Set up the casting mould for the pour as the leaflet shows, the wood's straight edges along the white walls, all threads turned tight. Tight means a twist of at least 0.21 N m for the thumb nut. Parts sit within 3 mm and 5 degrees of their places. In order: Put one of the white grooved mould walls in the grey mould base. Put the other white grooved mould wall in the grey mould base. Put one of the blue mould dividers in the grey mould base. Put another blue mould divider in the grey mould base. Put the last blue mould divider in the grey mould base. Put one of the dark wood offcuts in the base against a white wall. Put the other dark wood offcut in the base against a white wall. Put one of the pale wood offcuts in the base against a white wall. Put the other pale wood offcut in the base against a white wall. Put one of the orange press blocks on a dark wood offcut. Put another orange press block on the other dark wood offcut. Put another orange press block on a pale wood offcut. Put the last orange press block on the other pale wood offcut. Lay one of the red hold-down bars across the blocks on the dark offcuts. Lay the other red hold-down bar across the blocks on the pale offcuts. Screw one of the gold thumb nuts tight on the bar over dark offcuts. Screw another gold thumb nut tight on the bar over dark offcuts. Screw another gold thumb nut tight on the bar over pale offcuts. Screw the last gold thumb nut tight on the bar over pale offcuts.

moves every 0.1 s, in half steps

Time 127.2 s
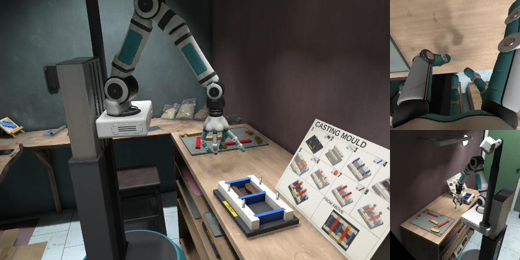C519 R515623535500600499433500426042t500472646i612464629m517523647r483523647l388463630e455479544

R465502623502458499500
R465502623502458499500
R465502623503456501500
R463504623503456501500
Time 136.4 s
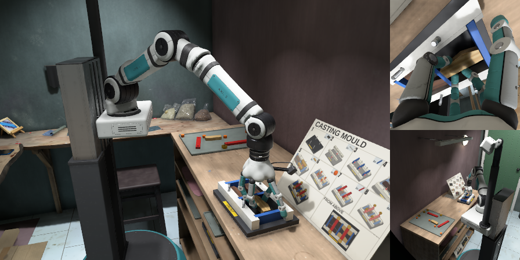C519 R543634450500600500406500467030t500477646i595469642m514519646r486518647l405469643e477515504

R498518501507498502500
R498516501511500502500
R497510499507500502500
R498502501503500501500
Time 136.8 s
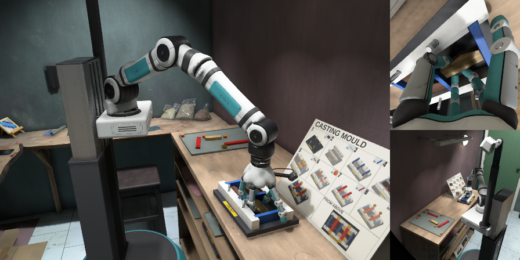C519 R544638450499600505406501466030t500477646i595469642m514519646r486519647l405469642e478520501

hold
hold
hold
hold
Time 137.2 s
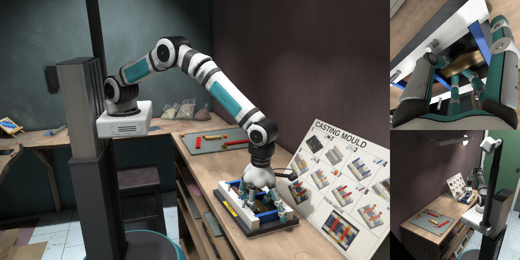C519 R544638450498600506406500466030t500477646i595469642m514519646r486519647l405469642e478520501

R497498503
R498498505
hold
hold
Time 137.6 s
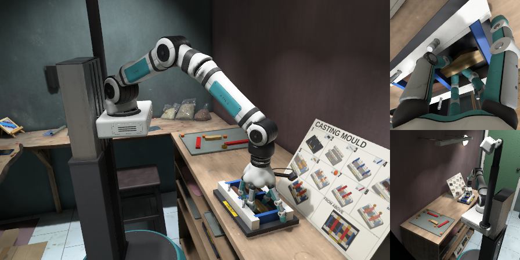C519 R543638450498600506406500466030t500477646i595469642m514518646r486519647l405469642e478520501

hold
Rt500503498m500498499r500498499
Rt500499500m500499500r501500500
Rm500501500r500501500
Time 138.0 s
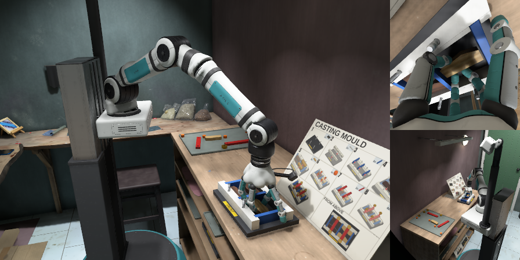C519 R543638450498600506406500466032t500476647i595469642m514519646r487519647l405469642e478520501

Rm501501500r499501500
Rt500499500m501501500r498501500
Rm502502500r498501500
Rt500498500m502503500r498502500
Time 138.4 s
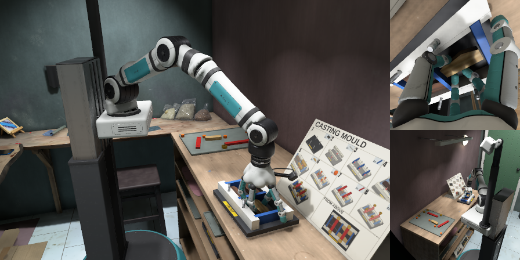C519 R544638450498600506406500466034t500475647i595469642m515519646r486520647l405469642e478520501

Rm502503500
Rm502503500r498502500
Rm502503501
Rm503504501r497502500
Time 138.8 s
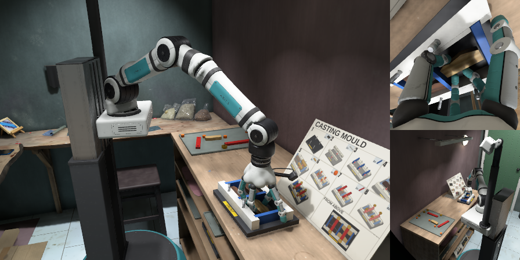C519 R544638450498600506406500466036t500473647i595469642m516520646r485521646l405470642e478520501

R496496501r497502501
R496490501
R496476501m502504502
R498474501499502498500t500504500i518495487m498500501r501498501l482494487
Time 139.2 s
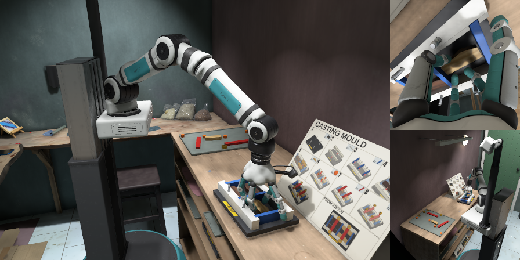C519 R543635450498600505406500466040t500473647i596468642m518523647r483522647l405469642e478519502

R504484499500502494500t500507500m495495500r504495500
R508494497500500489500t500510500m493491500r507492500
R508496497500500487500t500506500m492490500r507491500
R506498498500500489500t500506500m496495500r504495500
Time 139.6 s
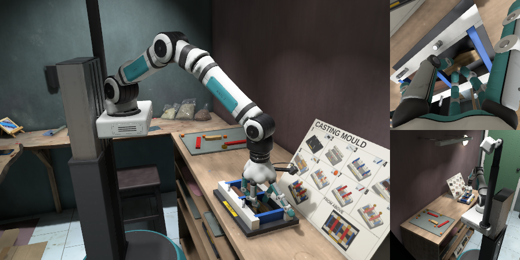C519 R545634449506600505406507467020t500483647i613464629m511515648r490514648l388464630e476516502

R506498498500500489500m496495499r503496499
R506498498500502489500t500506497i499500500m497496497r503495497
R506496500502502489500t500501499i500500499m499498499r501498499
R506496500502500487500i500500499
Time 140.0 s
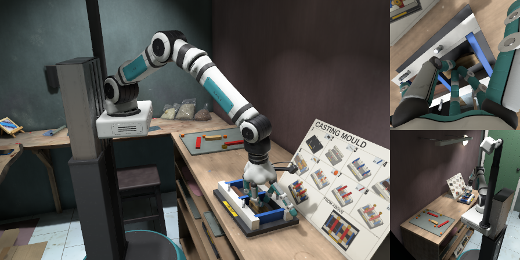C519 R547634449514599506407515468011t500487645i612464630m508511646r492511646l388464630e475515501

R506496498500500487500t500498501
R504500499499500492500i500500501
R502508499i501500500
R498508501
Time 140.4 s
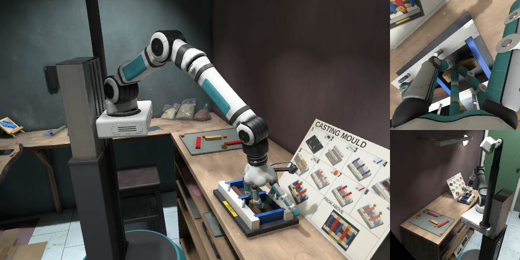C519 R549635448519598506408520467011t500486646i613463629m508511646r492510646l388464630e474515501

hold
R499502503m500501501r500502501
R499502503i501499498
Rm500502502r500503502
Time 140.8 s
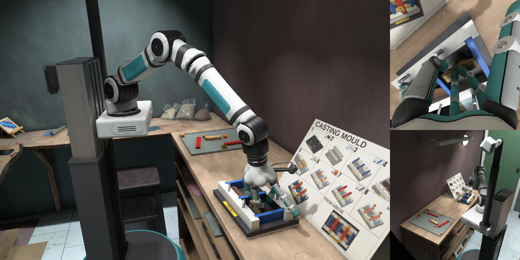C519 R549635448519598506408520468011t500486646i611464631m508510646r492510646l388464630e474515500

R492502501i503499497m501502502
R485502499i502499498
R480504497501500502500m501503502r499504502
R477504495498500507500i503499497m501504502
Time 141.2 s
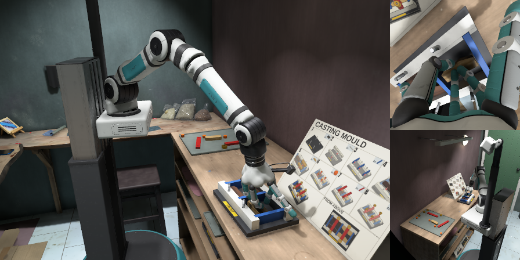C519 R547635447519598506407520468009t500486646i610464631m508509646r493509646l388464630e474515500

R477504495496500514500m501505502r499505502
R480504497494500519500
R482504496492500520500m501505502r498506502
R480504497494500519500m502505502r498505502
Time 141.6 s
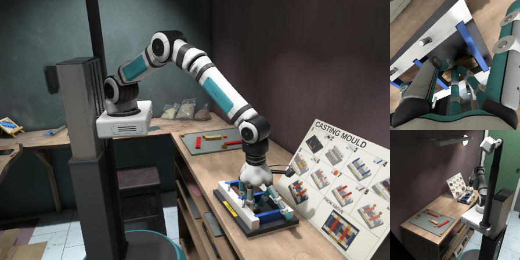C519 R542635446505600501406505467011t500486646i611464630m507510646r492511646l388464630e475515501

R482504498495500515500
hold
Rm502504502
Rr498504503
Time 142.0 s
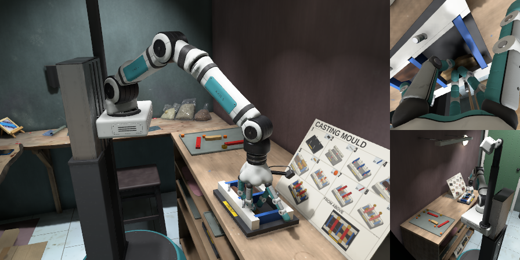C519 R541635445501600499406500467012t500486646i612464630m508511646r492511646l388464630e476516501

hold
R496490512
R498466530m502504502
R501450557500494500500t500496500m503504500r497505500
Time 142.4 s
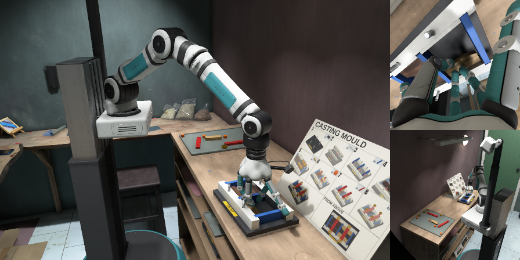C519 R541631450500600500406500466018t500486646i612464630m510515648r490515649l388464630e475513503

R501452587500482500500t500493500m503504499r496504498
R500464606500464500500t500490501m505505499r495505498
R499474611500446500500t500489500m506507499r494507499
R497480611500434500500
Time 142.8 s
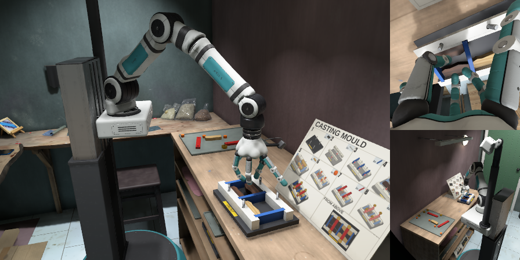C519 R541624472501600499421500438036t500474646i612464630m515521646r485521647l388464630e473501515

R495484612501426502500t500496500
R494486613501420502500
R493488611500416500500
R491490612500412500500
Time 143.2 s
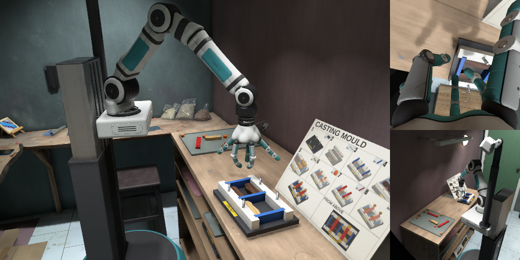C519 R541622494501600499464499407042t500472647i612464630m517523646r483523647l388464630e470492527

R489492612501408502500
R488494610501404502500
R486494609503400501500
R484496610503398501500
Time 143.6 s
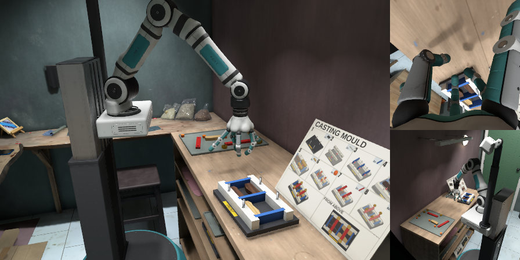C519 R539620522500600499546499411042t500472647i612464630m517523646r483523647l388464630e467487538

R484498610500398500500
R482498610500396500500
R480500609501396502500
R479500607501396502500
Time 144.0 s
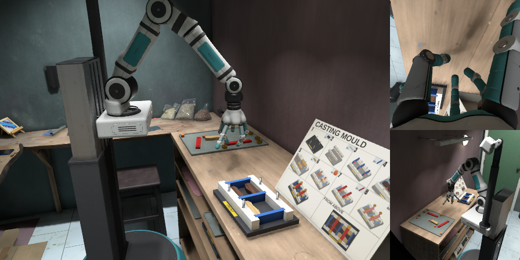C519 R535620546500600499596499470042t500472647i612464630m517523646r483523647l388464630e465484549

R477502608501396502500
R475504609502398499500
R474506607502400499500
R472506606501402502500
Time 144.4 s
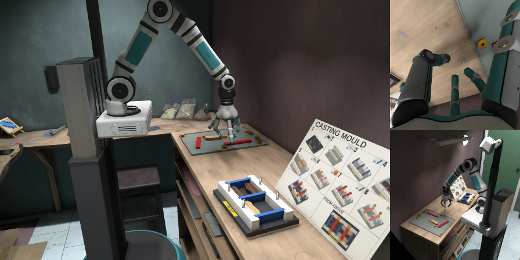C519 R530622571501600499589500546042t500472647i612464630m517523646r483523647l388464630e463483559

R470508606501406502500
R470510606502410499500
R467512605502412499500
R466516601501418502500
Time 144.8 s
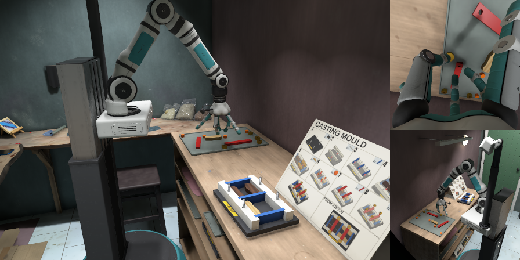C519 R525624592501600499546500589042t500472647i612464630m517523646r483523647l388464630e462484569

R466520601501424502500
R464524600502428499500
R460532597502434499500
R464540579502452499500
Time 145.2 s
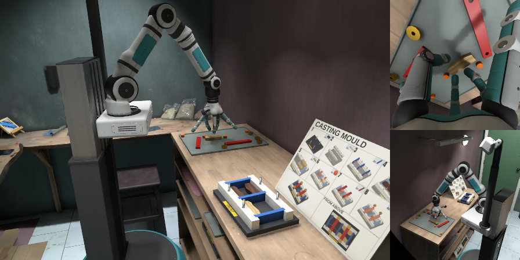C519 R516631617501600499487501599042t500472647i612464630m517523646r483523647l388464630e462488581

R474548552503478501500
R486538526
R494516508502500499500
hold
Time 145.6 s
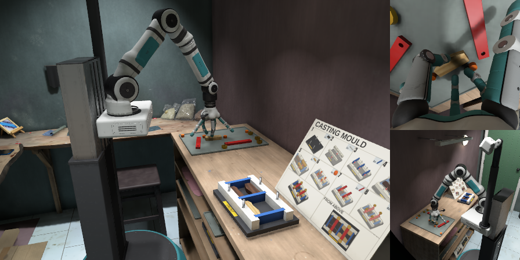C519 R514638623501600500482500598042t500472647i612464630m517523646r483523647l388464630e465493587

R497498497500500500500
hold
hold
hold
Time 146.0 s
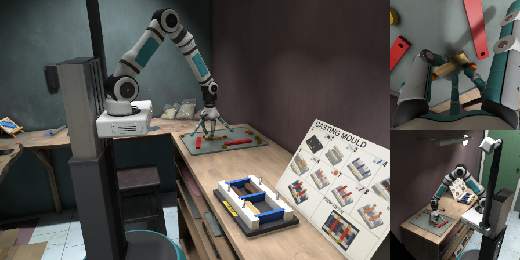C519 R514638622500600500482501598042t500472647i612464630m517523646r483523647l388464630e465493587

hold
R501496496
hold
R499498496
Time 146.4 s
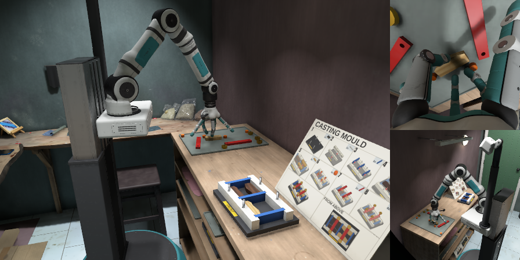C519 R514638622500600500482500598042t500472647i612464630m517523646r483523647l388464630e465493587

hold
hold
R499502498
R502510499
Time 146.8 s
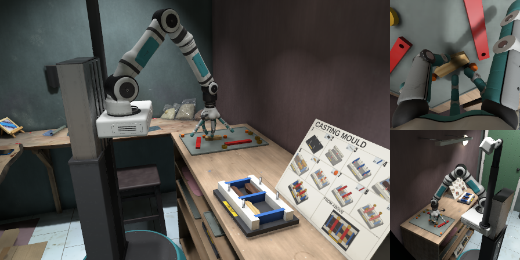C519 R514639622500600500482501598042t500472647i612464630m517523646r483523647l388464630e465493587

R502518499
R499522498
R499516498
hold
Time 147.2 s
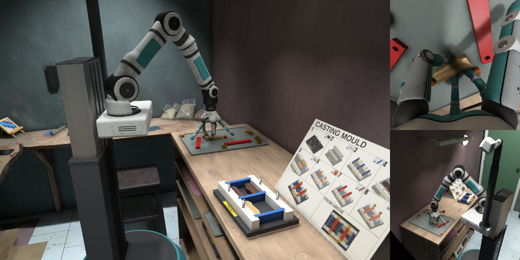C519 R515643622500600499482501598042t500472647i612464630m517523646r483523647l388464630e467496588

hold
Rt500502500i501500499m499499500r501498500
Rt500505500m497496500r503496500
Rt500505500r503496500
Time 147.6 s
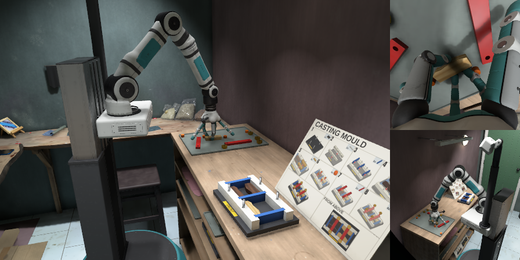C519 R515643622500600500482501598037t500474647i611464631m516521647r485521647l388464630e467496588

Rt500505500m497496500r503496500
Rt500502499m499499499r501498499
Rt500505497i500500499m498497498r502496498l502500501
Ri497501503m498496498r502496497l505501504
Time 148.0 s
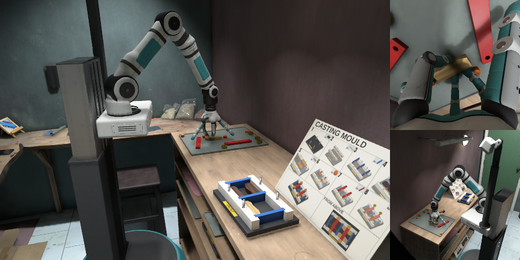C519 R515643622500600500482501598035t500475647i610464632m515521647r485520647l388464630e467496588

Rt500506497i496501504r503495497l506502505
Rt500506498i496501503r503495498l504501503
Rl501501501
hold
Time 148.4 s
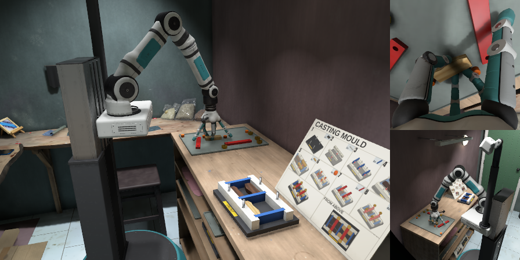C519 R515643622500600500482501598034t500476647i602467639m514521646r486520647l398467639e467496588

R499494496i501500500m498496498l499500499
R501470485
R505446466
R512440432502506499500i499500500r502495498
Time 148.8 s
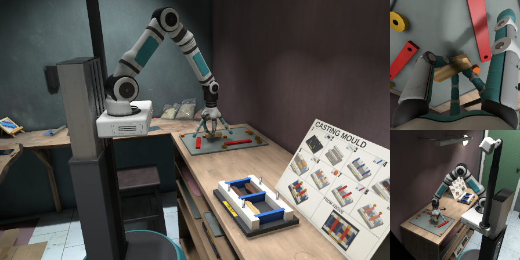C519 R515637619501600500482500598034t500476647i603467638m514520646r486520647l401468641e465492585

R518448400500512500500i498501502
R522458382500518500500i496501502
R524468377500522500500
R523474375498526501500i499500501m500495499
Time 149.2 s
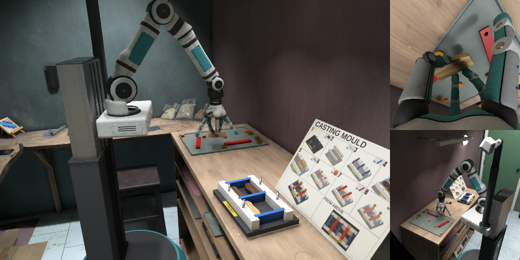C519 R520627595501600501494499600032t500476647i599468640m514520646r487519646l401468641e461484570

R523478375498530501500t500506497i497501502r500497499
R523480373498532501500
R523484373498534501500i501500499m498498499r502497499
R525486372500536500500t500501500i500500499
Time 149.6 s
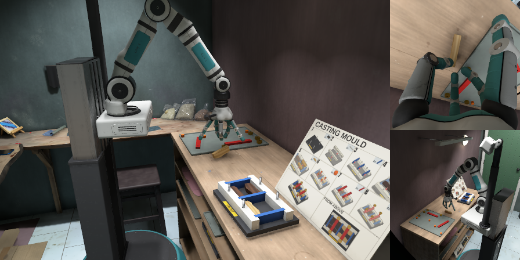C519 R525623564500600501522499598024t500481644i598468641m513516645r488516645l401468641e460482558

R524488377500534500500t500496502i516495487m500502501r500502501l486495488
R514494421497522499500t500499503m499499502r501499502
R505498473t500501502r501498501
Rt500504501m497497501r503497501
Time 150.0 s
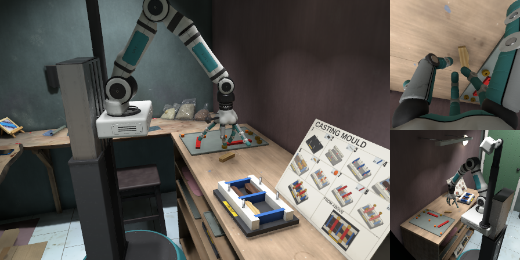C519 R528622550500600501534499594025t500480647i611464630m513517647r488516647l393465634e461482551

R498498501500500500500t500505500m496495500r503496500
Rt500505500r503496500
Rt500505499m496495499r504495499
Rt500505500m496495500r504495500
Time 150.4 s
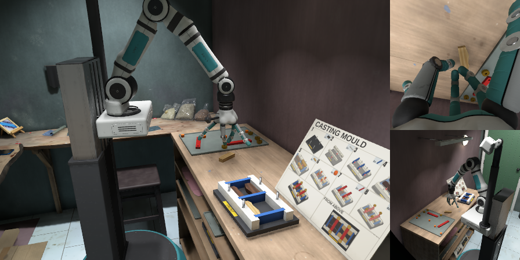C519 R528622550500600501534499594013t500486647i612464629m509512647r492511647l392465633e461482551

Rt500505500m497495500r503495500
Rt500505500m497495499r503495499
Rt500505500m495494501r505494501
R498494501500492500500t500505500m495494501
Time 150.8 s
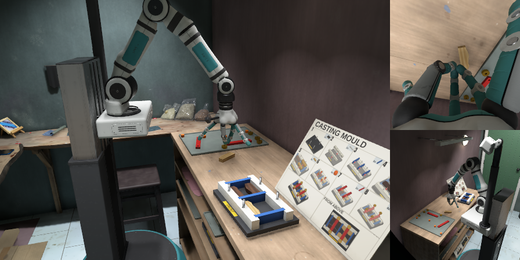C519 R528622551500600501534499594002t500493647i612464629m507507650r494506650l392465633e461482551

R503484508500472500500t500503499m495496498r504496498l496499496
R505480515500450500500t500501498i500500501m497498495r503498495
R508488523500426500500t500492499m502507496r496509499
R509500526500412500500t500483501i500500501m509515500r491516499l494498494
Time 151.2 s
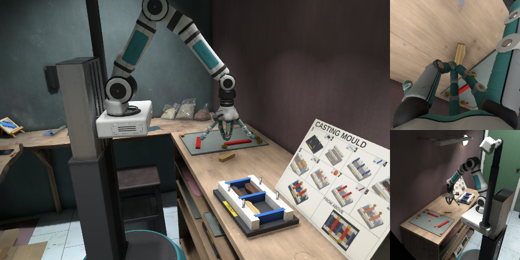C519 R529619554500600501498499600002t500492646i613463629m507506647r493506648l392465634e460481553

R509510526500406500500t500478501m512519501r489518500
R507518521499412498500t500484500m510514500r491513499l494498494
R503524514499428498500i501499499r495508499l496499496
R501520508500450500500i502499498m502503499l496499496
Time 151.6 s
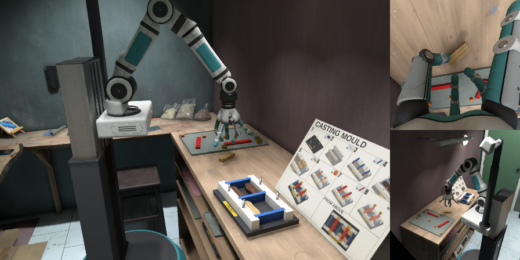C519 R531624559500600500435500576043t500470647i612464630m518524647r483524647l390464632e464484555

R501508502500478500500
Ri501500499
hold
hold
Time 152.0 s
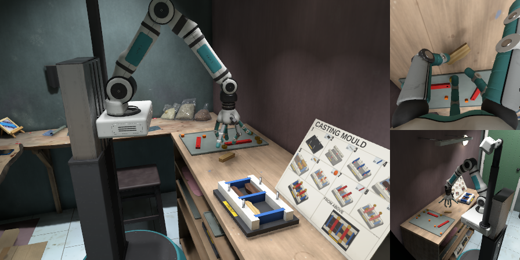C519 R532624559500600500431500572045t500470647i613463629m518524647r482525647l390464631e465484555

Rt500502500i497501503r500500501l499500499
Rt500512501i484506513m499499503r502499503l515506512
Rt500532497i448520527m497498507r503498507l544518524
Rt500548486i430527524m498498508r504499507l564526523
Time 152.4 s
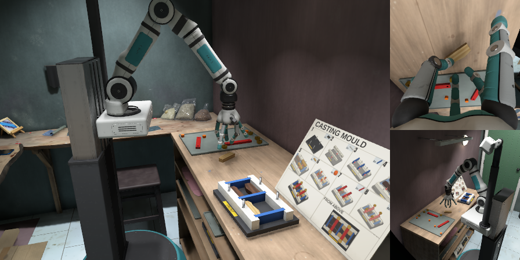C519 R532624559500600500431500572031t500491647i584474649m518525652r483525652l415475649e465484555

Rt500540484i435525514m496496504r505497504l561525513
Rt500523488l539516504
Rt500508494i480507499m497496500r503496500l519508499
Rt500503498i491503499m499498500r501499500l511504498
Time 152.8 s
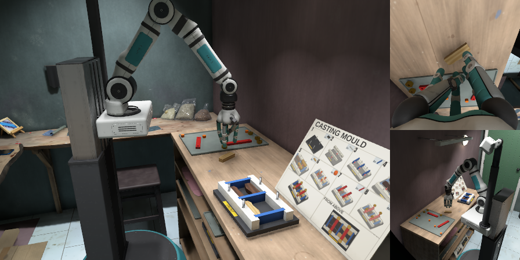C519 R532624559500600500431500572034t500523632i532494657m515521655r487522655l465495657e465484555

Rt500496503i482504490m498496494r501497494l513502493
R497500499t500491507i489500477m498496478r501496479l512499478
Rt500480513i496497460m500500462r497499462l507496461
Ri509494462m505507462r495504464l497494460
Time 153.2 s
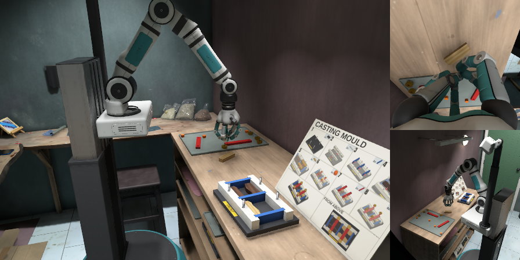C519 R532624559500600500431500572022t500515638i516495625m514514628r486516628l482495626e465485555

Rt500485509
Rt500494503m502505491r498505488
Rt500496502i504499497m502503497r498503495l497499497
Rt500496502m501501498
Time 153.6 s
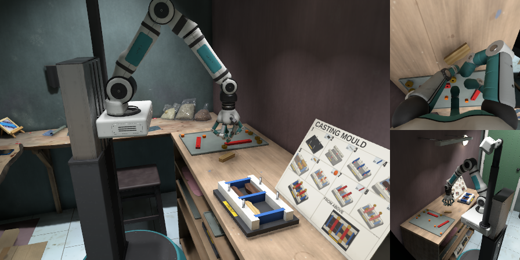C519 R532624559500600500431500572021t500502646i525492609m516521610r484521609l475492609e465485555

R499506498i501500499
R499526498
R499540498
R497544497
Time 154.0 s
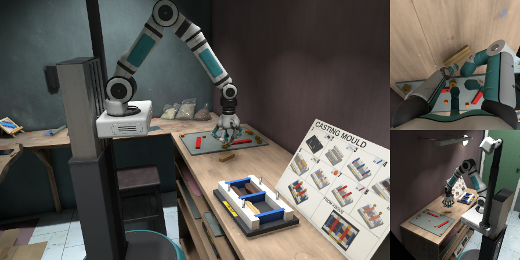C519 R532631559500600500431500572021t500500647i526492608m516522608r484522609l475492608e469487555

R497544497
R497544497
R499540498
R499532498
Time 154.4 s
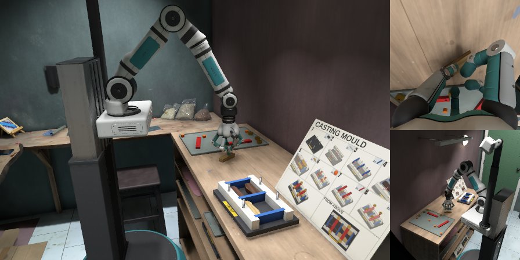C519 R532640559500600500431500572021t500500647i526492608m516522608r484522609l475492608e475492556

R497520499
R496510499
R496508499
R497508497
